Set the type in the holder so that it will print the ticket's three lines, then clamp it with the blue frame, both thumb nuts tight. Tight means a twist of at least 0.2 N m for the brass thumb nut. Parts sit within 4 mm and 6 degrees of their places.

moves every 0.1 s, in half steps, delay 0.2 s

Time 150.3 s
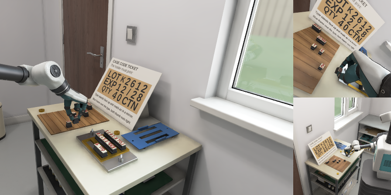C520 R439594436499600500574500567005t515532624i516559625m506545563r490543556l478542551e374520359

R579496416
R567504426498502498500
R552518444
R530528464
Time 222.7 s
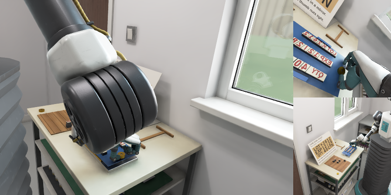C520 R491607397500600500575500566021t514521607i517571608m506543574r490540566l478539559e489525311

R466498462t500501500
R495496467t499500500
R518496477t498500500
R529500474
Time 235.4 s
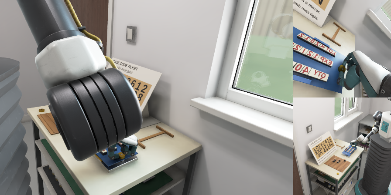C520 R490607396499600500586500551010t516529606i518565607m506543566r490541558l479540553e484528310

R498500502500546498500m500501499r499501499l500501499
hold
R500500500
R498498502500500500500t508518491r500501499l500500499
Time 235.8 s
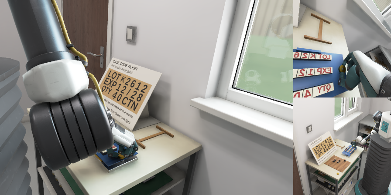C520 R490607396500600501599500514011t513529606i517565607m506544563r490541557l478541552e476537315

hold
hold
hold
hold
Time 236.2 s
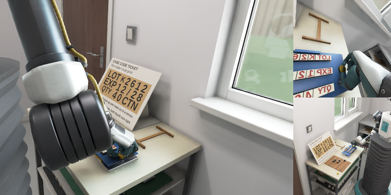C520 R490607396500600501599500513011t513529606i517565607m506544563r490542556l478542551e476537315

R498498502500512500500
R498498502500524500500
R498498502500530500500
R498498502498530500500
R497498504500524498500
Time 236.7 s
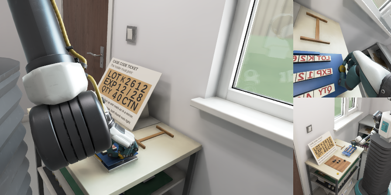C520 R490607396500600501600500507011t513529606i518565607m506544563r490543556l478542551e476538316

R499498506500518498500
Rt509518491m500501500
hold
hold
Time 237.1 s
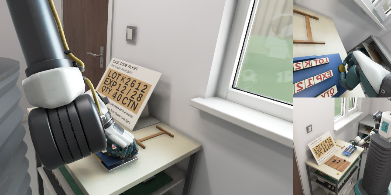C520 R489607395500600501600500491011t513529606i518565607m506544563r490543556l478542551e474540319

R499496506t505509496i501492497
R499496508500498500500t499500500i500499500m500499500
R501498508498478500500t500498500i500502500
R501498508498456500500t499495501i499504500
R501498506498440500500t501493501i499506500m500499503r500499502l500499501
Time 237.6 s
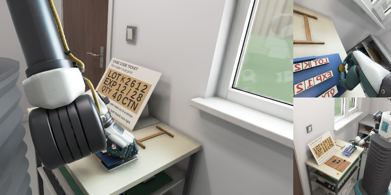C520 R489607395500600501600500491011t512529606i518565607m506545563r490543556l478542551e474540320

R501498504500436500500t504493501m500500506r500497503l501497503
R500498502500436500500t504497499m500499507r500498506l500499504
R500498500500436500500m500500506r500499504l501499503
R500498500500438500500t502501499m500500505r500500503l501500506
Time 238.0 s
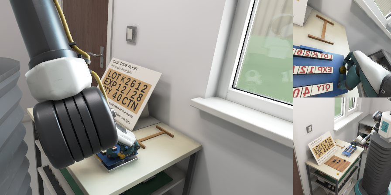C520 R490608396500600500596500529021t514521607i517571608m506544567r490541558l478540553e478535314

R500498502500438500500m500500504r500500502
R498498502500438500500r500500502
R498496502500440500500r500500502
R498496502500460500500r500500502
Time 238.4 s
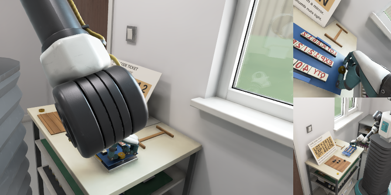C520 R491608396500600499576500565021t516522606i517571608m506543573r490540563l479539559e487526310

R498498502r500500502
R496498501502498502500r500500502
hold
hold
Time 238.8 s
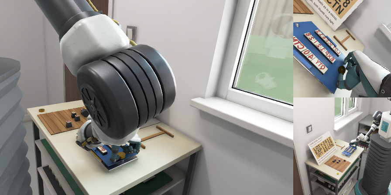C520 R491608396500600499559500581021t517522606i517572607m506543574r490540565l479539559e494518310

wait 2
R500498502
hold
R500498502
hold
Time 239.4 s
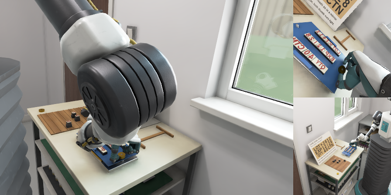C520 R490608396500600500559500581021t517522606i517572608m506543574r490540566l479539559e495518310

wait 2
Rt501511500i501489500
R496496499500498498500t500504499i500496499r500500499
Rt501510497i502491496m500500497r500500497l500500498
Rt501514494i502490493
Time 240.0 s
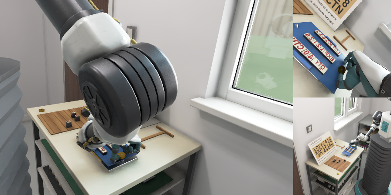C520 R491608396500600500559500581018t517523606i517570608m506543574r490540566l479539559e495518310

R498498502t501516494i502488494m500500497r500500497l501500497
Rt502518493i502486494m500500497r500500497
Rt502519493i503485494m500500497l501501498
R499500504498502500500t502518492i503484493m500500497r500500497l500500498
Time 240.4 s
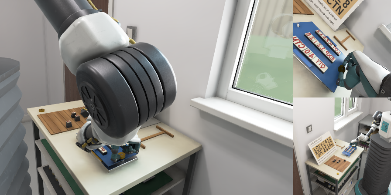C520 R490607396500600500558500581012t517527606i518565606m506543571r490540563l479539557e495518310

R500500502498510500500m500500497l500500498
R497500504500520500500t502518491m500500497r500501497l500500498
R498500502500526500500
R500502502500526500500m500500497r500501498l500501498
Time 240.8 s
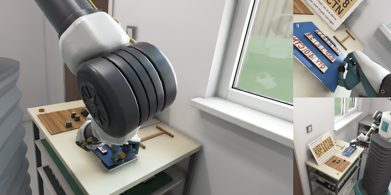C520 R490607396500600500559500580011t517528607i518564607m506543567r490540560l479540555e495518310

R500502502500518500500
hold
Rt506519491m500501499r500501499l500501499
hold
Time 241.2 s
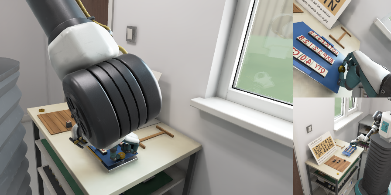C520 R490607396500600500570500571011t514528607i518564607m506544564r490541557l479541552e491522309

hold
R500502502498512500500r499501499
R500502502498522500500
R500502502500528500500
R500500502500526498500
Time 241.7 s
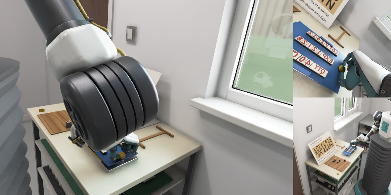C520 R490607396500600500574500568012t514528607i518564607m506544563r490542556l478542551e490522309

R499500504500518498500
hold
hold
R497500504500514500500t508519491i503486493m500501500r500501500
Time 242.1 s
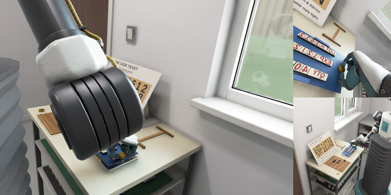C520 R490607395500600500582500557011t514528607i518563607m506544563r490542556l478542551e486526309

R497500504500526500500
R497500506500524500500
hold
hold
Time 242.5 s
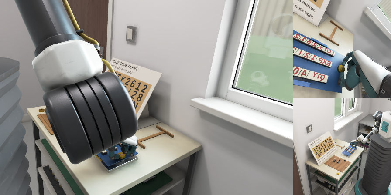C520 R490607395500600500588500548011t514528607i520564607m506545563r490543556l478542551e484528310

hold
Rt505510496i500492496
R497500508500498500500t500499500i500499500
R496502510500484500500t500498500i500502500
R496504510500466502500t499495501i500504500
R497502508500456500500t501493501i499508500m500499503r500499502l500499501
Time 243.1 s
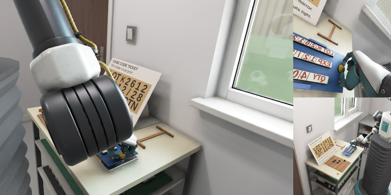C520 R490607395500600500588500547012t513528607i520564607m506545563r490543556l478542551e483529310

R499500506500454500500t503494500i498507500m500499506r500500504l500498504
R498500502500454500500t505495499i498504500r500499504l500499503
R498500500500456500500t505497499i498501500m500500506r500497504l501498504
R496500499500470500500m500500505r500497504l501498503
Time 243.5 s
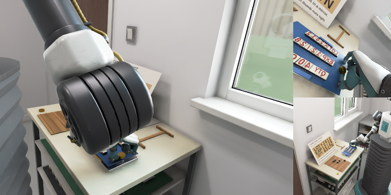C520 R490608397500600500572500570021t514522607i519571607m506544567r490542559l478540554e488524310

Rt501502500i499499500m500499505r500499505l501499504
Rt499507499i500495499m500499501r500501502l501501502
R498498502t499512497i501490497m500500497r500501498l501501499
Rt500512497i502489497m500500497
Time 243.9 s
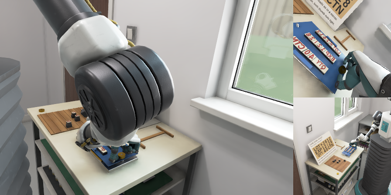C520 R490608396500600500559500581022t518521606i517571607m506544573r490540564l479538558e494519310

Rt500497501i499505502m500500502r500500502l500500502
Rt500499501i500501502
R498496500t501506499i501494499m500500501r500500501l500500501
R498496500500498500500t501514495i503484494m500500497r500500497l500500497
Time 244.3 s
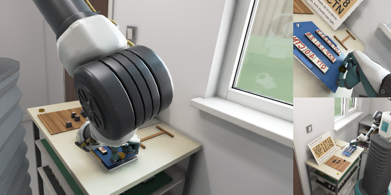C520 R490608396500600500559500581015t517525606i518567606m506543572r490540564l479539558e494519310

R498496500t501516494i502485493r500500497l501500497
Rt502517493i503483492m500500497r500500497l501500497
Rt501518493m500500497r500500497l501501498
Ri503482491m500500497l500500498
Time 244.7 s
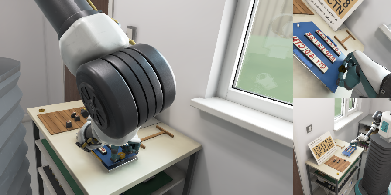C520 R490608396500600500558500582012t517527606i518564607m506543570r490540562l479539557e494518310

Rt500518491m500500497r500500497l500500498
R498498502500506500500t501516492i498485491m500500497l500500498
R503500496498516500500t505517492i502483490m500500497r500501497l500501498
R505500497498524500500t506518491i503482489m500500497l500501498
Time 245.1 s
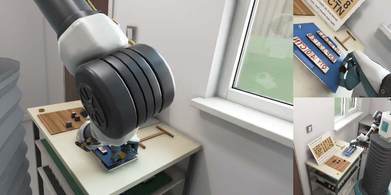C520 R489608397500600500558500582011t514528607i518564608m506543567r490540559l479540554e494518310

R500500500500528500500t504517491m500501498
R500500502500524500500r500501499l500501499
R502500498
hold
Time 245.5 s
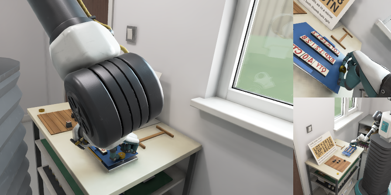C520 R489607396500600501569500573011t514528607i519564608m506544563r490541557l478541552e491521309

Rt507517491i503483489m500501499r499501499
hold
Rt506513495i502487493
R505498497t502505498i500495498m500499500r501500500
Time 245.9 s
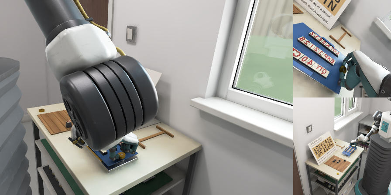C520 R489607396499600501571500571012t514528607i519564608m506545563r490542556l478541551e490522309

R505498497498502498500t499499500i499501500m500499501
R505500495496494497500t499497500i499503500
R505502493496484497500t498495501i499505500
R503500494498476500500t500493499i498509499m500499505r500499504l501498502
R503500496498474500500t502494500i498509499m500499507r499499504l501498506
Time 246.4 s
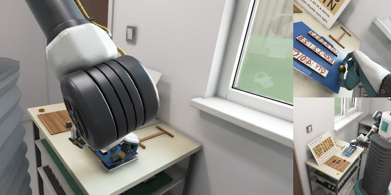C520 R490608396500600500570500571013t514526607i518565608m506544563r491542556l478541551e490522309

R500500498500474500500t503496499m500499507r499498507
R498498502500476500500t503498499i499504500m500500506l500499503
R498498502500484500500t502502499i500499500m500500504r500499505l500500503
R498498502500492500500t501508498i501492498m500501501r500500501l500500501
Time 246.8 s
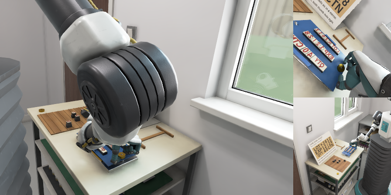C520 R491608395501600499557500582024t515520607i517574607m506543570r490541561l479539556e496517310

Rt501515497i502485496m500500497r500501498l500501499
Rt501518495i503483494r500500497l501500497
Rt500496502i499505503m500500502r500500502l500500502
Rt500492502i499507503r500500502l500500502
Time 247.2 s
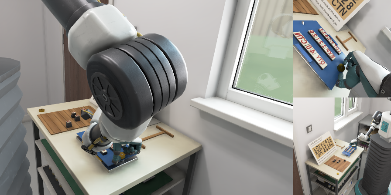C520 R491608395501600499551500586014t517527605i518567605m506544572r490540564l479539558e498515310

Rt500494501i500501502r500500503l500500503
R495498505t500505498i501490497m500500499r500500499l500500499
R493498507500498500500t501515495i503483493m500500497r500500497l501500497
Rt501517494i503483492
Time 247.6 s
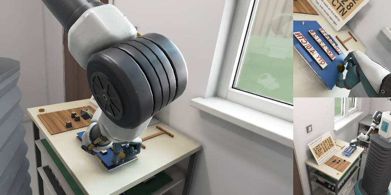C520 R491608395501600499551500586019t517523606i517570607m506544574r490540565l478539559e498515310

Rm500500497r500500497
Rt501515495i503484493m500500497r500500497l501501498
Rt502516494i504483492m500500497l500501498
Ri504482491m500500497r500500497l500500498
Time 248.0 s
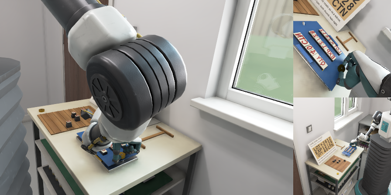C520 R491608395501600499550500586011t517528605i518564607m506544571r490540562l479539556e497515310

Rm500500497r500501497l500500498
R493498503500508500500
R496498501500518500500t503516493i492484490m500500497l500501498
R496500501500524500500
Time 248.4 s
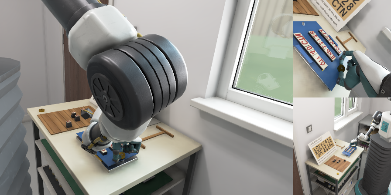C520 R491608395500600500551500586009t517529606i530562608m506544567r490540559l479540553e497515310

R500500500500524500500t506516492i494482489m500501498r500501499l500501499
R502502500500518500500t508515491i503482489l500501499
hold
Rt506514492i500483490m500501499r499501499
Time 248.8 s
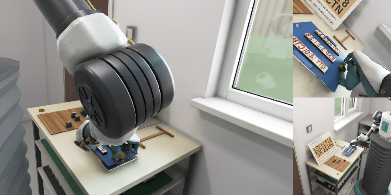C520 R490607396500600500561500579010t514530607i518565609m507544564r490541557l478541551e494518309

hold
R498500502t507516492i504482490
hold
hold
hold
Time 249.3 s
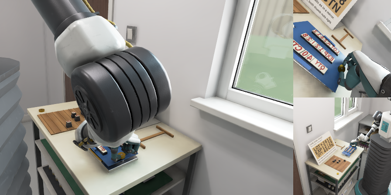C520 R490607395500600500564500577011t515529606i517564608m506545562r490543556l478542551e493519309

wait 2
Rt504510496i501489495
R498498502t500501500i500499500
R498496502t500498500i500502500
R498492502t500496500i500504500
R498484502t500491501i499510499m500499502r500499502l500499501
R498472502t500488501i498511499m500498506r500499504l500498504
R498460502t501493500i499507500m500498507l501497504
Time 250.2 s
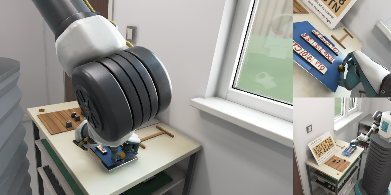C520 R490607395500600500564500577014t515527607i518567608m506545562r490543556l478542551e493519309

R498454502m500499507r500499506l501499505
R498460502t501501499m500500506
R498472502i500499500r500499505l501500503
R496486501r500500502l500500502
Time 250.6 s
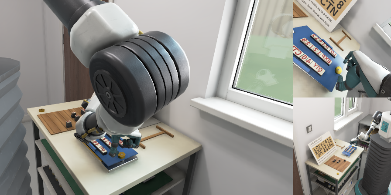C520 R491601396500600500564500577027t515517607i516576608m506543570r490541561l478539555e500513311

Rm500500501r500500502l500500502
hold
hold
B500500501
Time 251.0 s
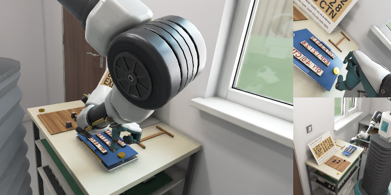C520 R491598395500600500564500577026t516518606i516575608m506543574r490540565l478539558e503509313

B500501510
B499503525
B498505543
R496496501 B498506557
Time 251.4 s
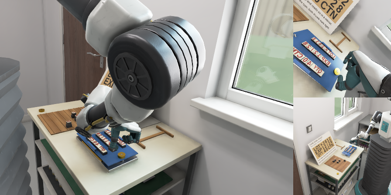C520 R489598397500600500563500578026t516518606i516575608m506543574r490540566l478539559e503509314

B498507566
B498507567
B498507562
B498505551
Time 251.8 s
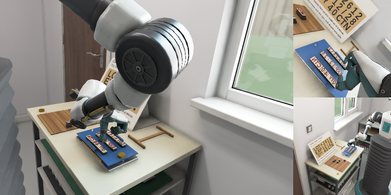C520 R476597410500600500549500587026t516518606i516575608m506543574r490540566l478539559e503509329

B498504536
B499502517
hold
hold
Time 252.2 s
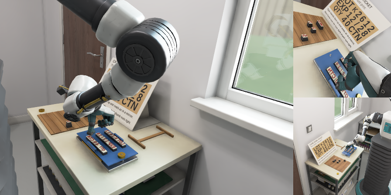C520 R463597419500600500538500593026t516518606i516575608m506543574r490540566l478539559e501509344

hold
hold
hold
R484498510
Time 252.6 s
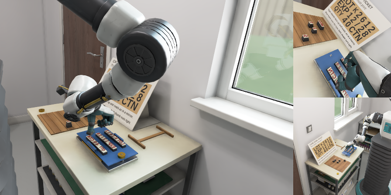C520 R464597419500600500537500593026t516518606i516575608m506543574r490540566l478539559e501509344

R470500521
R447502540
R430504553
R414506565500498500500
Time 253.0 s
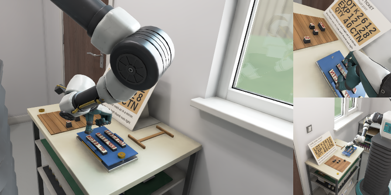C520 R460598421500600500537500593026t516518606i516575608m506543574r490540566l478539559e499512343

R410506568
R407506570
R407506570500498500500
R407506572
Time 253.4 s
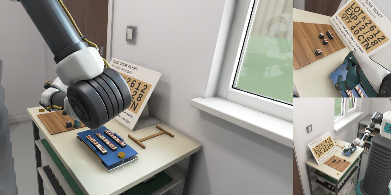C520 R445599433500600500537500593026t516518606i516575608m506543574r490540566l478539559e480534342

R409506570500498498500
R407506570500498498500
R407506570500496500500
R407506570
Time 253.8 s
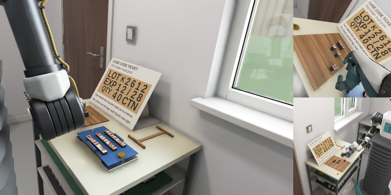C520 R428601447500600500536500593026t516518606i516575608m506543574r490540566l478539559e456549350

R409506570502498500500
R409506570502498500500
R408506568
R410506568500498500500
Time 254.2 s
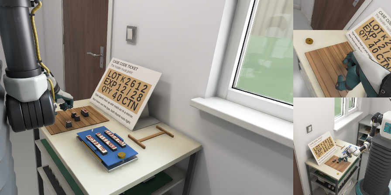C520 R410603461500600500534500594026t516518606i516575608m506543574r490540566l478539559e435553362

R410506568
R412504567
R417506561502498500500
R431506551
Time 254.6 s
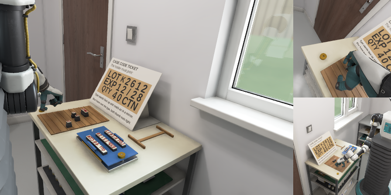C520 R393605474501600499533500594026t516518606i516575608m506543574r490540566l478539559e418551375

R445508540
R466510523
R484512512
R496508501
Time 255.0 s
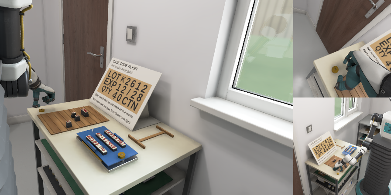C520 R380607484501600500532500595026t516518606i516575608m506543574r490540566l478539559e406545387

hold
hold
hold
hold
R499496496
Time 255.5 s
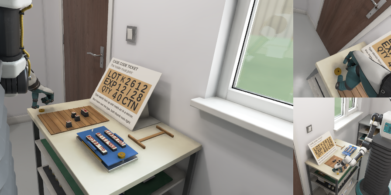C520 R379608485500600500532500595026t516518606i516575608m506543574r490540566l478539559e404544390

hold
hold
R501496496
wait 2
R499514496t501502500
